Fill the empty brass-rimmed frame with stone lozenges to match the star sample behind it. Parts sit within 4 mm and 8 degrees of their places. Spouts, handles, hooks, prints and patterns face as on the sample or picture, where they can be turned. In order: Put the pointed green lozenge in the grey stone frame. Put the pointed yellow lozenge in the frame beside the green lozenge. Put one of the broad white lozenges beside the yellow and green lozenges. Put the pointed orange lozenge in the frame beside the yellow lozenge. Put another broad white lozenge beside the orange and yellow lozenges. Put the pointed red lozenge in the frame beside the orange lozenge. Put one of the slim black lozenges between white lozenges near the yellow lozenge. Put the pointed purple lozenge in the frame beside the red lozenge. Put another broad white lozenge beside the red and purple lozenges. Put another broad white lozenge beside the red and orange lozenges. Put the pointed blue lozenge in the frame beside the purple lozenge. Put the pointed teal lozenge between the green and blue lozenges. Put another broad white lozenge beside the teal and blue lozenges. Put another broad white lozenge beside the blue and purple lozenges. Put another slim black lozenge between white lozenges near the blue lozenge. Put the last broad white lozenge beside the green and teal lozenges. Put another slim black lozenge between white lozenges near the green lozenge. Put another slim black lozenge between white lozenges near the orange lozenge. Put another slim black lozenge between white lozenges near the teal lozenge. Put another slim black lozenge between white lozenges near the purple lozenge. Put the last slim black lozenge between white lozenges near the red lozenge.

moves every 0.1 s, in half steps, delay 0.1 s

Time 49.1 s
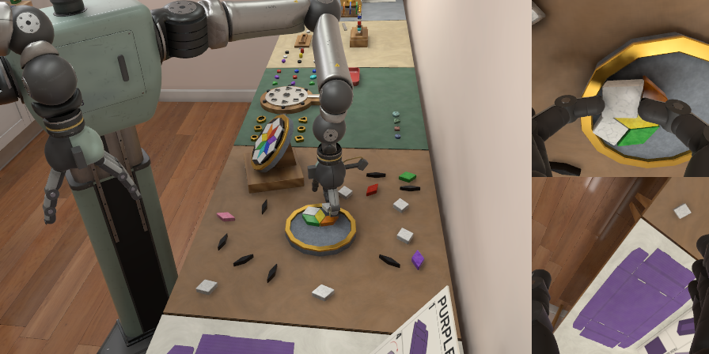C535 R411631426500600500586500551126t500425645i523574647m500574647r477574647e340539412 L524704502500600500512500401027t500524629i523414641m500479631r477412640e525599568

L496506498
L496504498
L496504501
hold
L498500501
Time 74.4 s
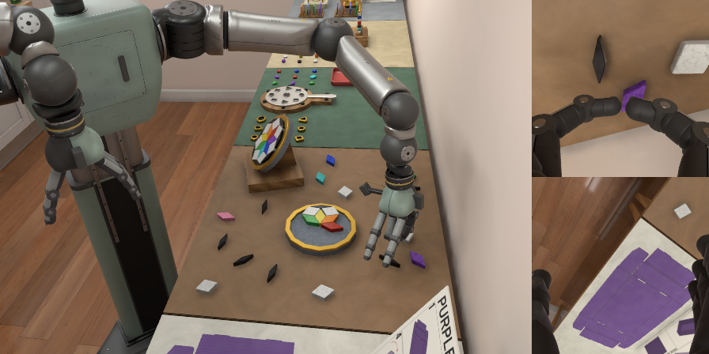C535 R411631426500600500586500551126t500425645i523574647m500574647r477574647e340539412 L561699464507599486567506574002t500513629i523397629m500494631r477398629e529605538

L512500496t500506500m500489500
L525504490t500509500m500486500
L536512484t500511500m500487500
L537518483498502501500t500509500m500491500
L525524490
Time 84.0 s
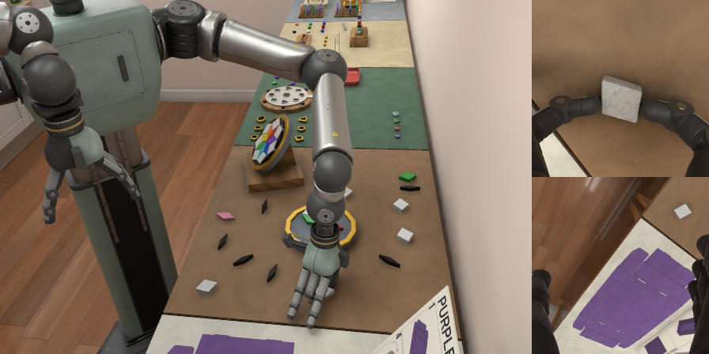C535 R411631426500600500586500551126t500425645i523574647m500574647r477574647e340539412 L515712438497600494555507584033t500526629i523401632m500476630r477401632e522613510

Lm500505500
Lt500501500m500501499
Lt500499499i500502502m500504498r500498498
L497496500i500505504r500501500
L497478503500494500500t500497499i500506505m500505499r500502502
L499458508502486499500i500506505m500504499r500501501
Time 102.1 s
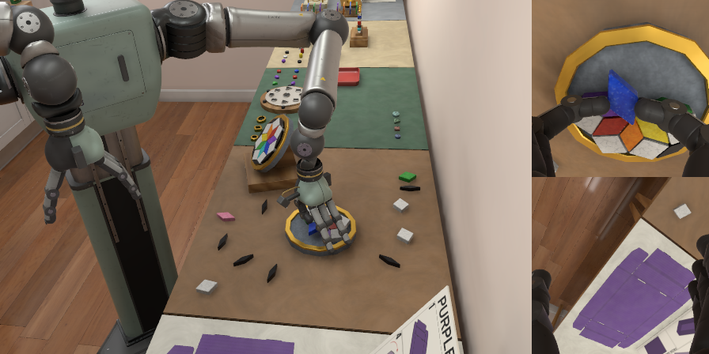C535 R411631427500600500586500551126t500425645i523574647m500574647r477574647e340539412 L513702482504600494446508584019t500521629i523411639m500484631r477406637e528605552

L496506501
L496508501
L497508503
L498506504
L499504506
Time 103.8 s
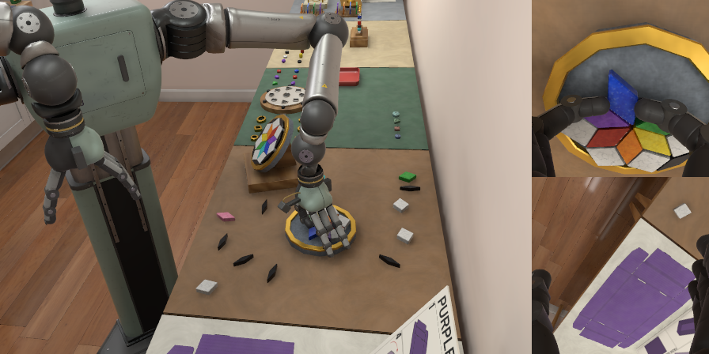C535 R411631426500600500586500551126t500425645i523574647m500574647r477574647e340539412 L513707483504600494446507584020t500521629i523411639m500484631r477406637e528607552

Lt500502500m500498500
Lt500502500i500495496m500496500r500496497
Lt500501500i500491493r500494495
Li500489492r500495496
L498494501i500491493r500496496
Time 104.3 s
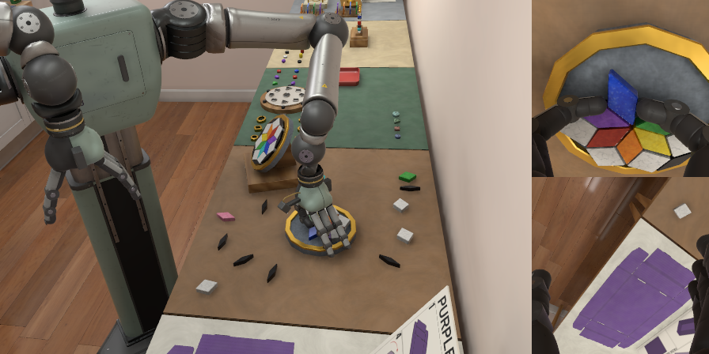C535 R411631426500600500586500551126t500425645i523574647m500574647r477574647e340539412 L513707483504600494446507584025t500523629i523407637m500480631r477404635e528607552

L498486501r500496497
L499478508498498501500t500502500i500498498m500497500r500496496
L500474523t500506500i500497497m500494500r500496496
L503478549497498503500t500509501m500491500
L508488578497498505500r500498498
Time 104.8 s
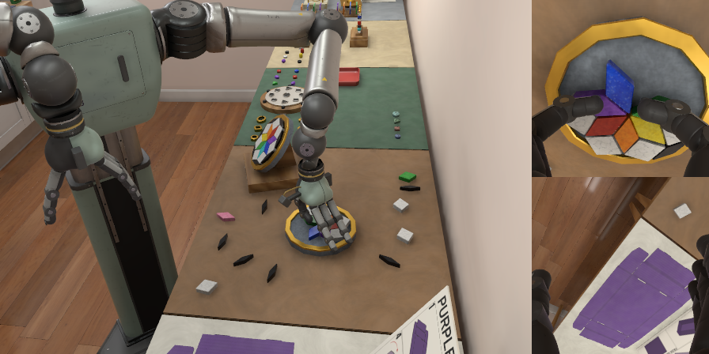C535 R411631426500600500586500551126t500425645i523574647m500574647r477574647e340539412 L514703485503600494445507583029t500524629i523400632m500477631r477402633e527605556

L512494598497496505500
L511496604498496504500t500503500r500498498
L510498605498498504500t500501499
L511500604497498505500r500496497
L511500604495496504500
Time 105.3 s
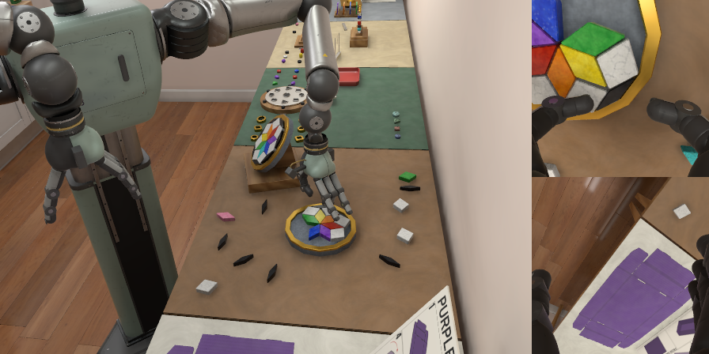C535 R411631427500600500586500551126t500425645i523574647m500574647r477574647e340539412 L517701510499600491442507582044t500532629i523400631m500470631r477405635e519595582

L513500605497496503500e442458578
L512500601498498504500r500496496e443468566
L512506598497496505500r500496496
L509514582497496505500
L506520559497498503500
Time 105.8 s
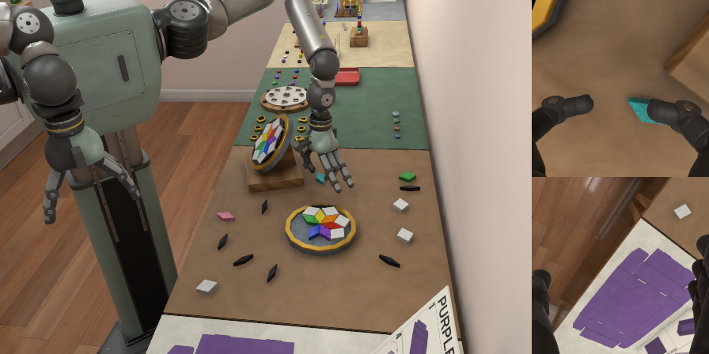C535 R411631427500600500586500551126t500425645i523574647m500574647r477574647e340539412 L520702538495599488440507579044t500532629i523400631m500470631r477401633e503584601

L502520534498498501500
L500510516
hold
hold
hold
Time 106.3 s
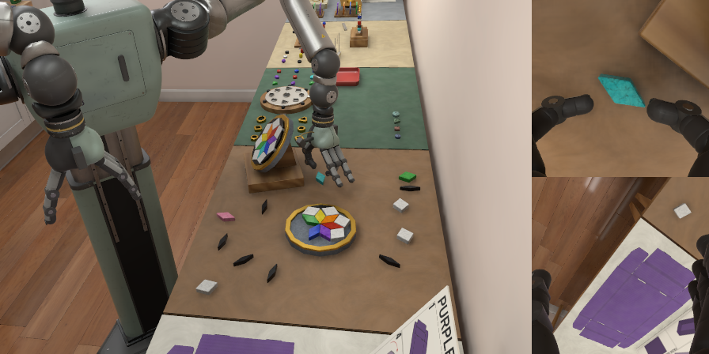C535 R411631426500600500586500551126t500425645i523574647m500574647r477574647e340539412 L522706546494599486438507578044t500532629i523400631m500470631r477401633e500582604

L497510500t500498500i500498498m500502499r500496497
L497522500500498500500t500496499i500500499m500505498r500499499
L500522500t500498500i500498498m500501499r500497497
L500518500i500496496m500500501
L497510500i500496496m500499501
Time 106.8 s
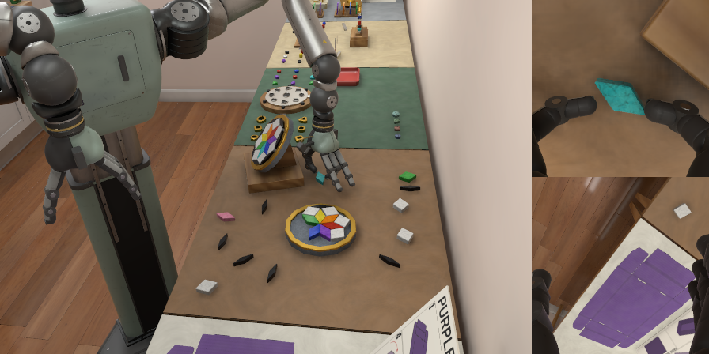C535 R411631426500600500586500551126t500425645i523574647m500574647r477574647e340539412 L522710546494599486437507578039t500529628i523402633m500473630r477399631e502584602

L496504501
Li500496496
Li500496496
Lt500498500i500495496m500502500
Lt500495500m500505500
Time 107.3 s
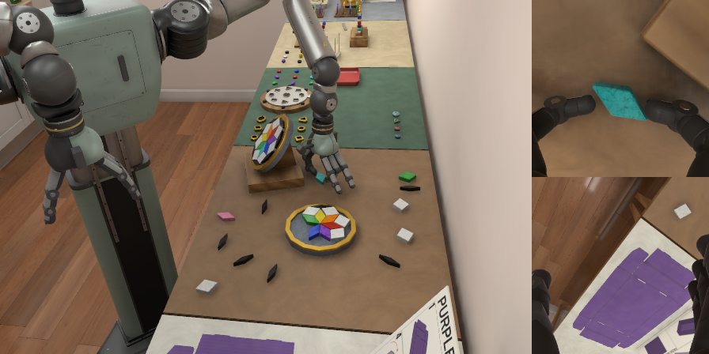C535 R411631426500600500586500551126t500425645i523574647m500574647r477574647e340539412 L521712546494599486438507578040t500529629i523402633m500472631r477398629e503584601

hold
Lm500505500
Lt500497500m500505500
Lm500505500
Lt500497500m500505500
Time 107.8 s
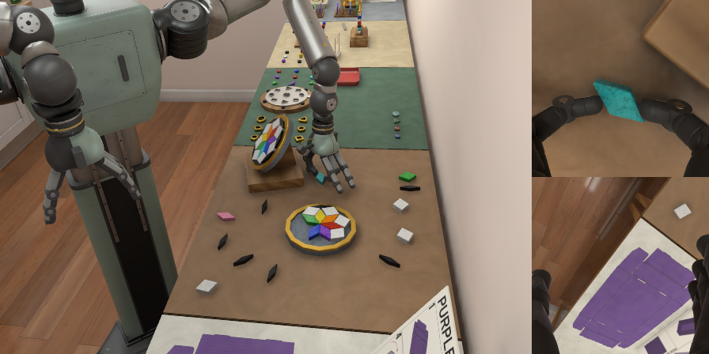C535 R411631426500600500586500551126t500425645i523574647m500574647r477574647e340539412 L521712546494599486437507578028t500525629i523398630m500478631r477398629e503584601

Lt500497500m500505500
Lt500496500m500501500
Lt500500499m500503498r500501501
Lt500499498i500503502m500504497r500505504
Li500505504r500506505
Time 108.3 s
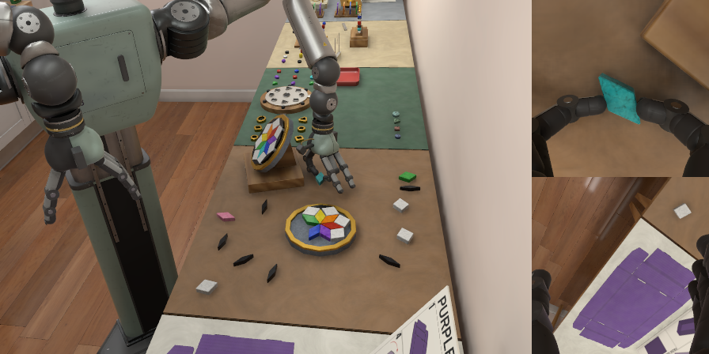C535 R411631426500600500586500551126t500425645i523574647m500574647r477574647e340539412 L521711546494599486437507578023t500523629i523398630m500481630r477398630e503584601

Lt500498499i500505504m500504499r500506505
Li500502502r500506505
L497494500r500507505
L497478500500506500500t500497500i500499499r500506504
L499460496500516500500m500503499
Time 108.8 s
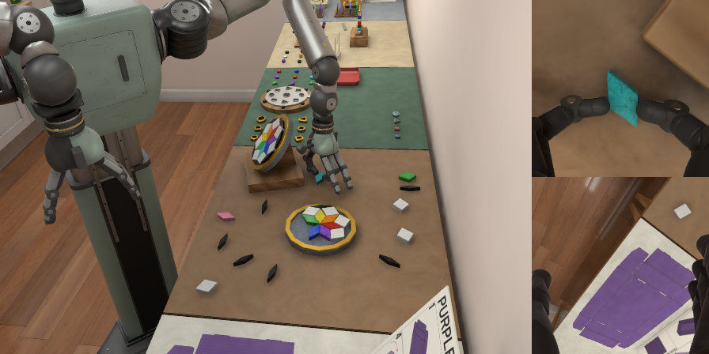C535 R411631426500600500586500551126t500425645i523574647m500574647r477574647e340539412 L521711546494599486438507578020t500522628i523406636m500484630r477408637e503584601

L501446479501526502500i500501501m500504499r500504503
L502440455501532502500t500497499i500503502r500504502
L506458431500534500500
L504480412501534502500i500501500
L496494406503534500500i500501501
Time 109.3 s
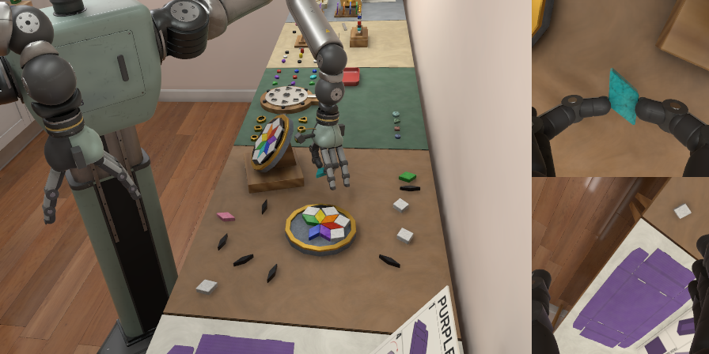C535 R411631426500600500586500551126t500425645i523574647m500574647r477574647e340539412 L523699535490599489461507592020t500522629i523409638m500484630r477414641e505583600

L485496404502536499500i500503501
L475496408500536500500
L467498408500534500500i500501500
L464498411502534499500i500502501
L460498412502536499500
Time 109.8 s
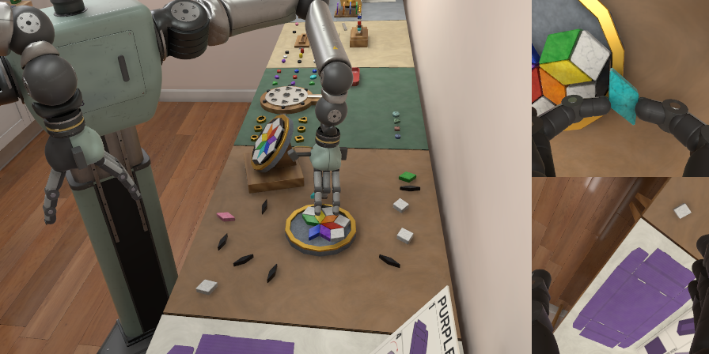C535 R411631426500600500586500551126t500425645i523574647m500574647r477574647e340539412 L518698509486599494493505600020t500522629i523411639m500484630r477414641e519594582

L462502418502534499500e533538410
L466508425501534502500e527530412
L472514443500534500500
L480516462502532499500
L488510482502520499500
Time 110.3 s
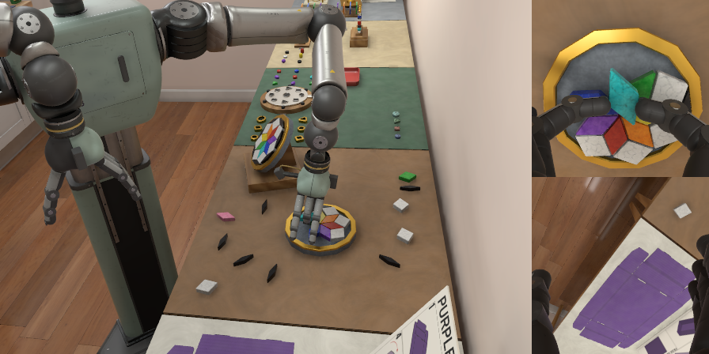C535 R411631426500600500586500551126t500425645i523574647m500574647r477574647e340539412 L510701490485599500525504597020t500522629i523413640m500484630r477414641e527604559

hold
hold
hold
hold
L499500498
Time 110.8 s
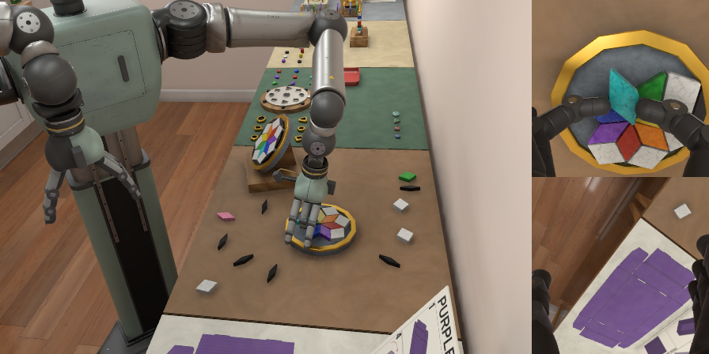C535 R411631427500600500586500551126t500425645i523574647m500574647r477574647e340539412 L509702488486599501531503595020t500522629i523413640m500484630r477414641e528606555

L499504498497502500500
L497508500
L498508501
L500506500
L501504502
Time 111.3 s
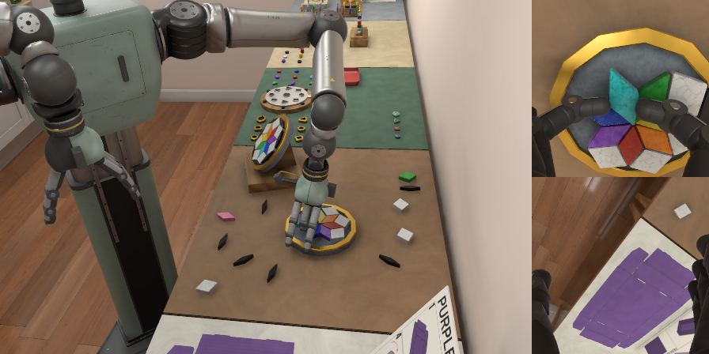C535 R411631426500600500586500551126t500425645i523574647m500574647r477574647e340539412 L509704488486599500532504595020t500522629i523413640m500484630r477414641e527606555

L501506502
L498506501
hold
hold
L498500501
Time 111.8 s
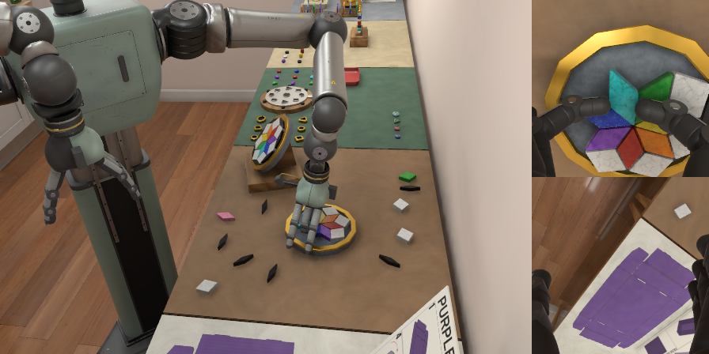C535 R411631426500600500586500551126t500425645i523574647m500574647r477574647e340539412 L510706488486599500532504595020t500521629i523413640m500484630r477414641e527607555

Lt500499500m500501500
Lt500501500m500499500
hold
Lt500502500
Lm500498500
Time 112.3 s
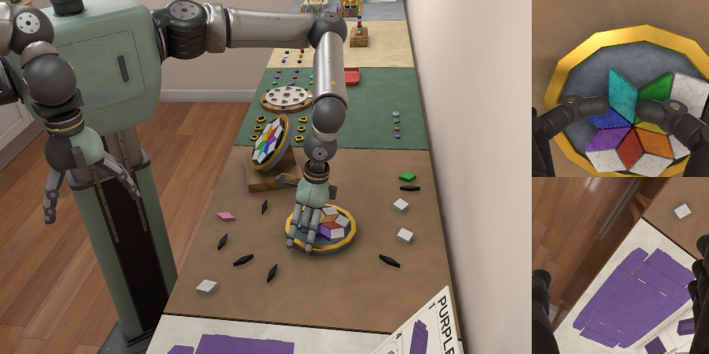C535 R411631426500600500586500551126t500425645i523574647m500574647r477574647e340539412 L510706488486599500532504595020t500521628i523413640m500483631r477414641e527607555

Lt500504501m500498500
Lm500498500
Lt500504501
hold
L497496500t500503501
L498490501t500503501
L501482502500502500500i500499499m500498500r500499499
L513478507499508498500t500503500i500492495m500494500r500492495
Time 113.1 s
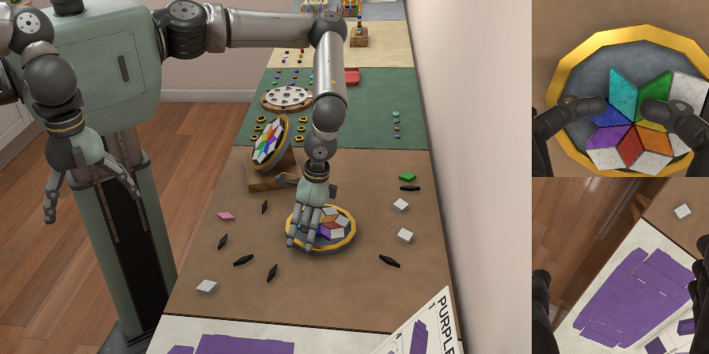C535 R411631426500600500586500551126t500425645i523574647m500574647r477574647e340539412 L510705488486599500532504595027t500526629i523413640m500481631r477414641e527606555

L531480513499516496500t500504500i500489493m500492500r500488492
L559488522499522496500t500502500i500490493r500488492
L583494531496526495500i500491493r500491493
L594496535496526495500
L597498538496526495500r500497497
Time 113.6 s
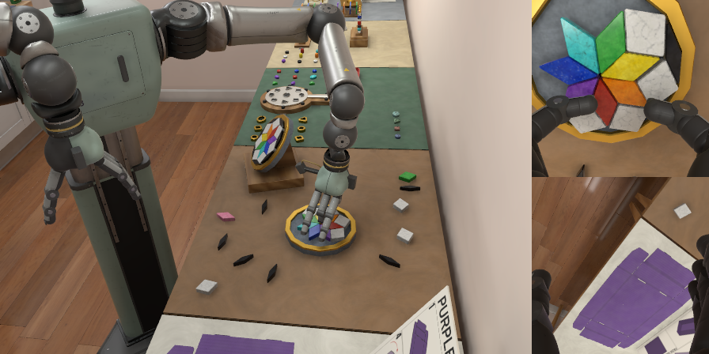C535 R411631426500600500586500551126t500425645i523574647m500574647r477574647e340539412 L525701494489599500549505587038t500529629i523401632m500473631r477400631e527604560

L597498538496526495500i500498498
L596498536496526495500
L597498535496526495500
L594498535496526495500r500499500
L593502536496526495500
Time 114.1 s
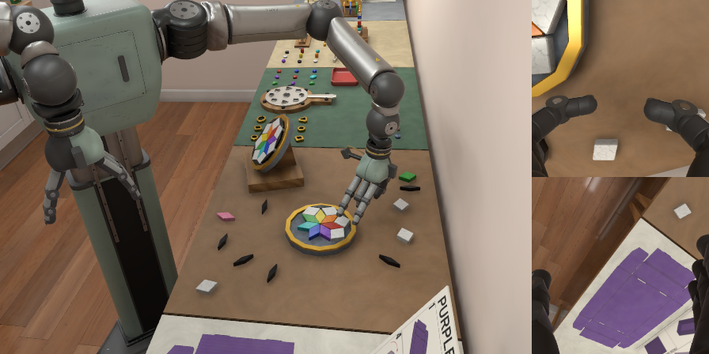C535 R411631426500600500586500551126t500425645i523574647m500574647r477574647e340539412 L553702504492600499569506573038t500529629i523398629m500473631r477398629e526602563

L585508532495526497500e505500478
L564518526493526495500
L541522516495524494500
L517516509497516497500
hold
